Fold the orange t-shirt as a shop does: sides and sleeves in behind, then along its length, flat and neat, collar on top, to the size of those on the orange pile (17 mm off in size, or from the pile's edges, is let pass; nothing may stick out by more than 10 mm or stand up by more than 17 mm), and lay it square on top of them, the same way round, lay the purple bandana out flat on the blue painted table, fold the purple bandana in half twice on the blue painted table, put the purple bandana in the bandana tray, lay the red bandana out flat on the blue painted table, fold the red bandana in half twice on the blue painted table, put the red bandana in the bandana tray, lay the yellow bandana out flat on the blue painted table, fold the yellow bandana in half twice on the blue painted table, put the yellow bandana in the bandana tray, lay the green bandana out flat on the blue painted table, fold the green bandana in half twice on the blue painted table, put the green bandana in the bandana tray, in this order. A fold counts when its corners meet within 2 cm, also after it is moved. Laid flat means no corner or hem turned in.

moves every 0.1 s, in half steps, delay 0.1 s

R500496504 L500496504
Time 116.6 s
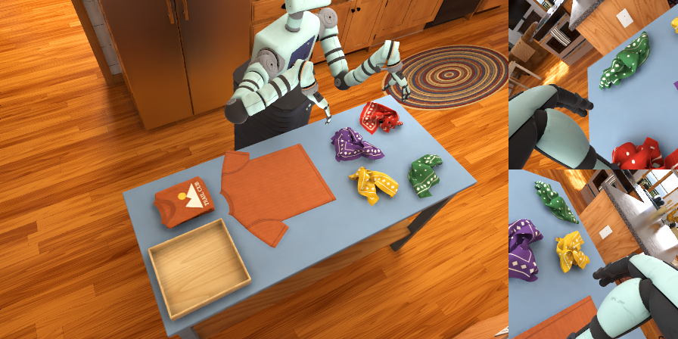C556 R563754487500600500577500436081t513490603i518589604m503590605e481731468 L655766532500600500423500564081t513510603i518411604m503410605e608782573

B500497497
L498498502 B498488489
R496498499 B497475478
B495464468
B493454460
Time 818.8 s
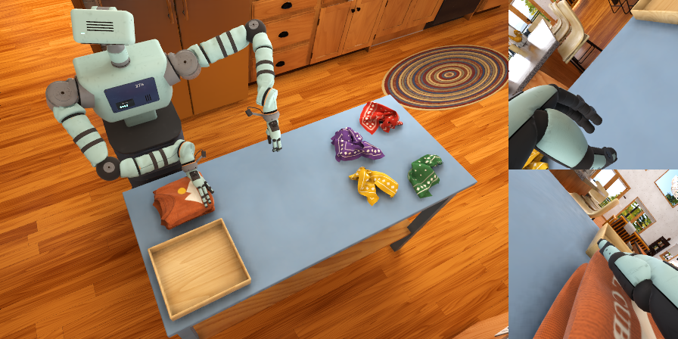C556 R446814426511596475542473413024t547587562i522620583m504628585e363768426 L517774462500600499457501590030t512482605i518439605m503440605e496705552

R502498498
Ri501502496
Ri501502496
Ri501502495
Ri500502495
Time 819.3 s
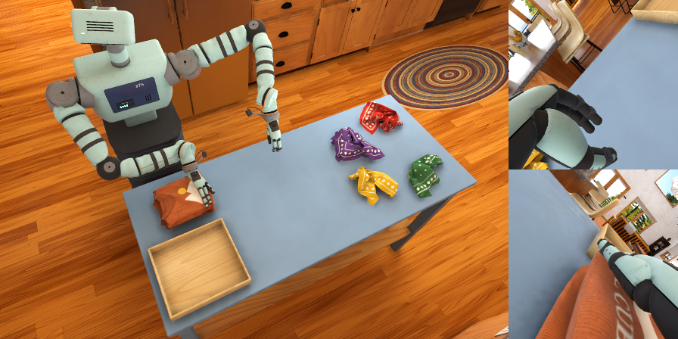C556 R446814426511596475542473413024t547587562i523620582m504628585e363768426 L517774462500600499457501590030t512482605i518439605m503440605e496705552

Ri500503493
Ri500501499
hold
R496500502i500500501m500500501
R496502502i500498503
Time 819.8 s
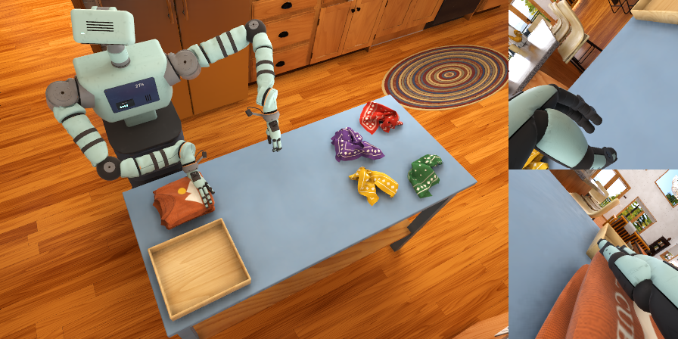C556 R446814426511596476542473413026t547587562i523623578m504629585e363768426 L517774462500600499457501590030t512482605i518439605m503440605e496705552

R496504502i500498503m500500501
R496506502
R496506502
R496504502
R498504502i499498502m500498503
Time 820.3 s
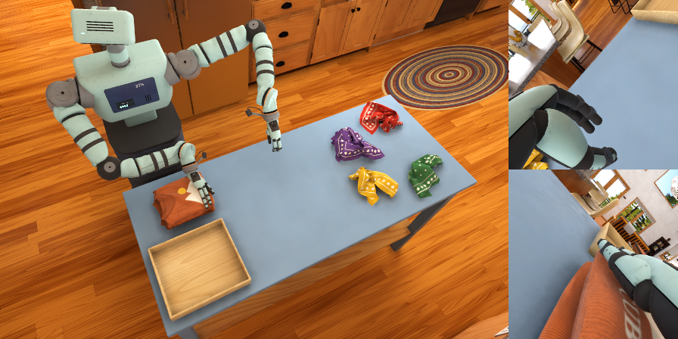C556 R446816426511596475542473413026t547587562i523622580m504631584e363769427 L517774462500600499457501590030t512482605i518439605m503440605e496705552

Ri499498503
R496502502
R496504502502500500500i500497504m500497503
hold
Ri500496504m500496504
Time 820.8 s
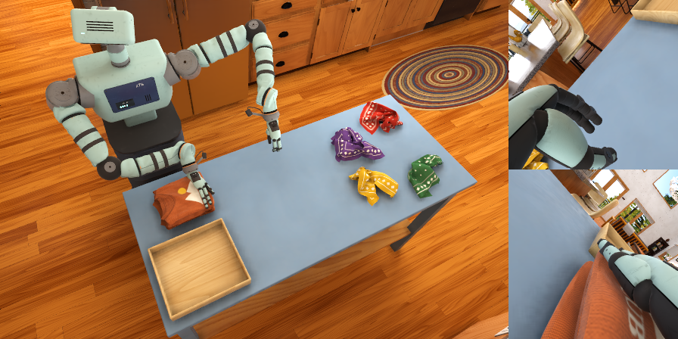C556 R446816426512596474542472414027t547587562i522622579m504632583e363769427 L517774462500600499457501590030t512482605i518439605m503440605e496705552

R496504502i500496504
Ri499496504m500496504
Ri499496504
Ri499496505m500496503
Rm500496503
Rm500496503
R496506502m500496503
R498498500500500500500m500496502
R496498502502500500500m500497501
R497500504506500501500m500499499
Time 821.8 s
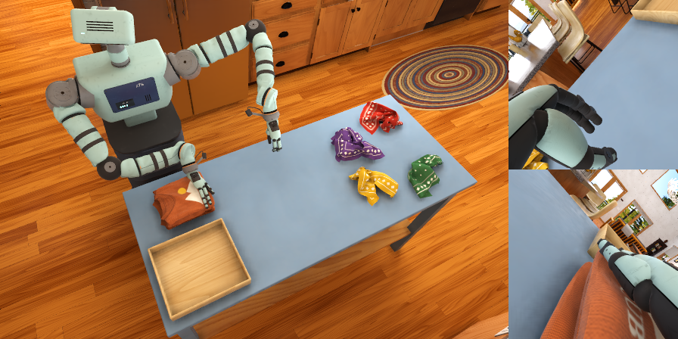C556 R446816426513595473541470414026t547587562i522620582m504630585e363769427 L517774462500600499457501590030t512482605i518439605m503440605e496705552

R496492502m500498500
R496484502
R496476502m500499501
R496470500i500498501m500501500
R498466500i500499500m500502500
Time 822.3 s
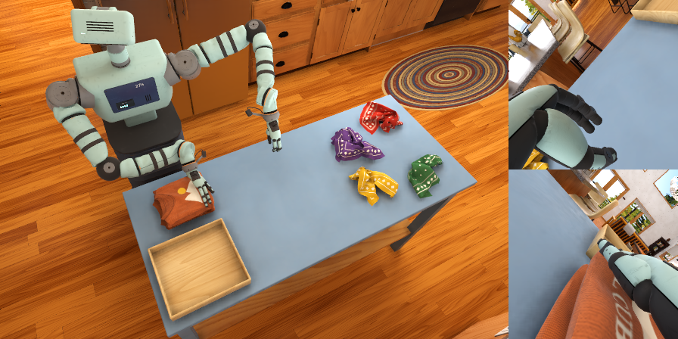C556 R446813427512596475542472413023t547587562i522618584m504627585e363769426 L517774462500600499457501590030t512482605i518439605m503440605e496705552

R498464500i500502497e505488495
R498462500i500503497m500500501e505486493
R498462500
R498464500i500502499
R498466500
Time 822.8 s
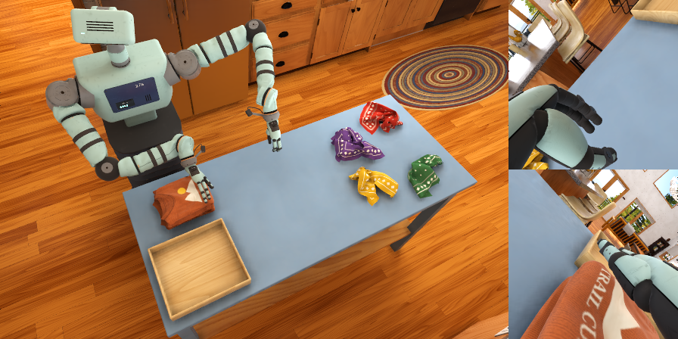C556 R446805426512596475542473413024t547587562i522619582m504629585e363767425 L517774462500600499457501590030t512482605i518439605m503440605e496704552

R496466502
R497466504500498502500i500500499
R497462510502496502500i501500500
R496460515502496502500e508490497
R494460517502496502500i500499500e508488497
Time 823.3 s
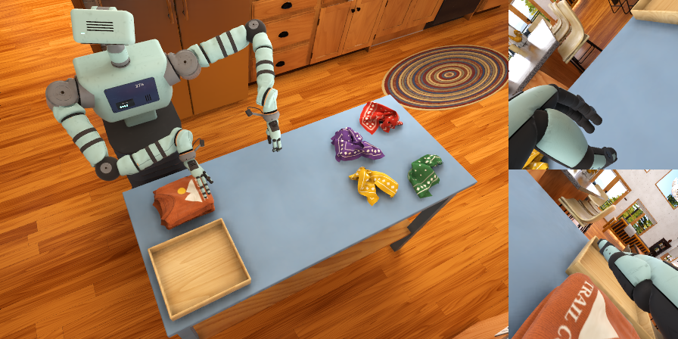C556 R446795427511596476543474414025t547587562i522620582m504629585e363766425 L517774462500600499457501590030t512482605i518439605m503440605e496704552

R494456519504494501500i500500499
R495456521504492501500
R495458523504492501500i500499500
R495458523506492503500i500502497
R495460523506492503500
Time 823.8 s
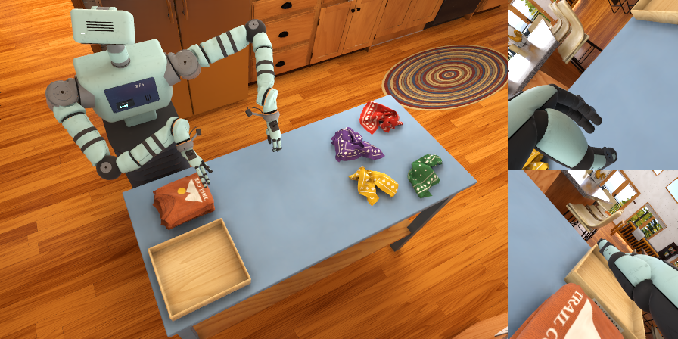C556 R445784433511597481549478416023t547587562i522618585m504629585e365764425 L517774462500600499457501590030t512482605i518439605m503440605e496704552

R495462523504492501500e512480497
R495466523502492502500e512466486
R494470519504494501500e511468489
R494476515504496501500e509474491
R495482511502496502500e507476491
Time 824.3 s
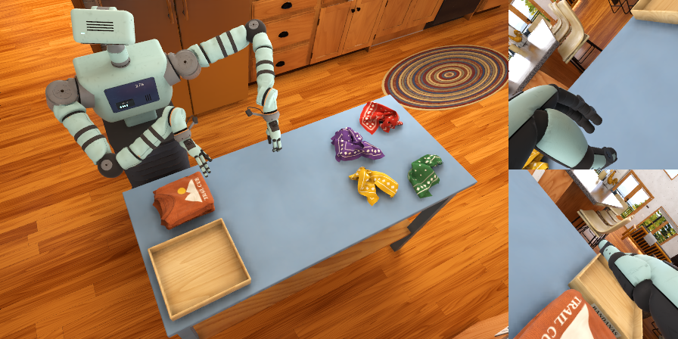C556 R444775439510598486555483419024t547587562i522618585m504629585e368759424 L517774462500600499457501590030t512482605i518439605m503440605e496704552

R497486508e507480493
Re503488496
hold
hold
R496500500e500494496
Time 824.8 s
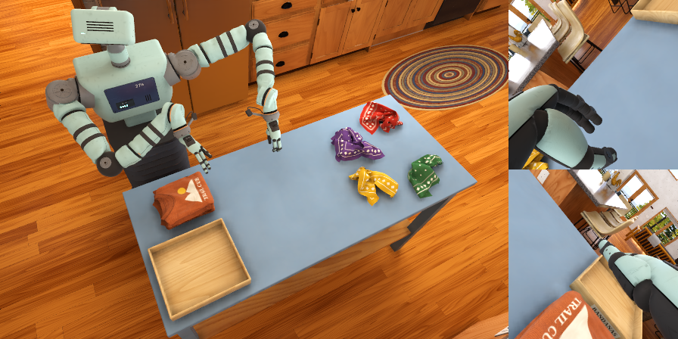C556 R444772440510599487557484420024t547587562i522618585m504629585e369755422 L517774462500600499457501590030t512482605i518439605m503440605e496705552

R496504497e497488492
R495510493498502498500e495488489
R495514491496504497500e495490491
R493520489496506497500e493500493
R492524485496506497500
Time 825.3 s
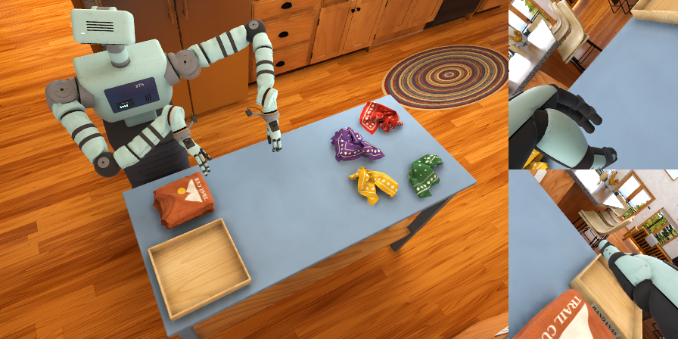C556 R444775439510598485556482419024t547587562i522618585m504629585e368753420 L517774462500600499457501590030t512482605i518439605m503440605e496705552

R494530483494506497500
R494532481494508497500
R492534481494508497500
R492536481493506495500
R494536481493506495500
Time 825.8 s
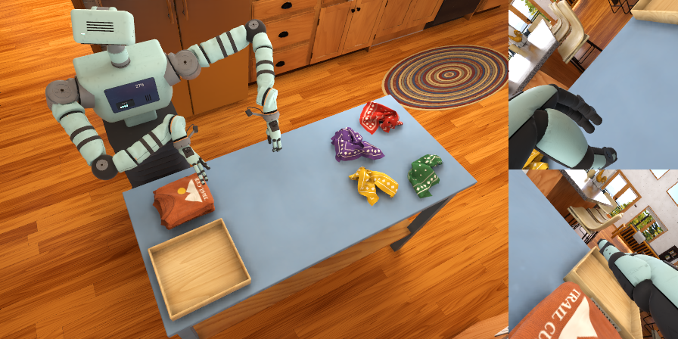C556 R443784433512597479549476417024t547587562i522618585m504629585e365756419 L517774462500600499457501590030t512482605i518439605m503440605e496705552

R494538481494508497500
R494538481494508497500
R494536483494506497500
R494534487496504497500
R495532491496504497500
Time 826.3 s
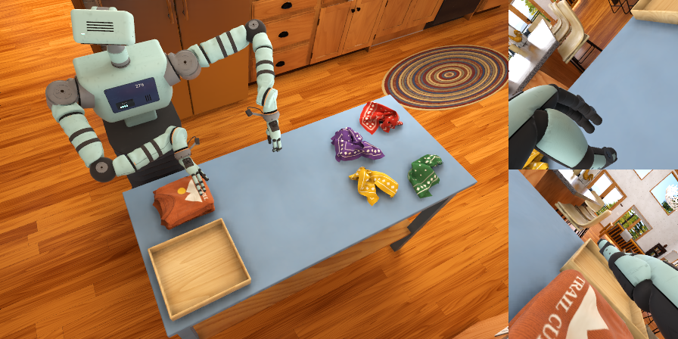C556 R442795427514595472543469415024t547587562i522618585m504629585e362760419 L517774462500600499457501590030t512482605i518439605m503440605e496705552

R495528493
R495524495
R498522496
R498522500
R498522502
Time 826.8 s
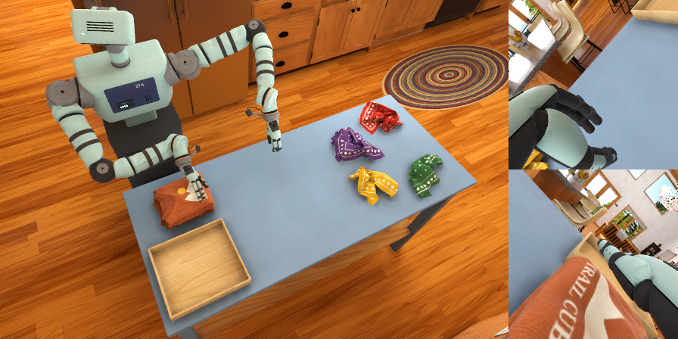C556 R441804425515594470541466415024t547587562i522618585m504629585e361763420 L517774462500600499457501590030t512482605i518439605m503440605e496705552

R498520500
R498520500
R498520500
R498520500
R498518500e507500505
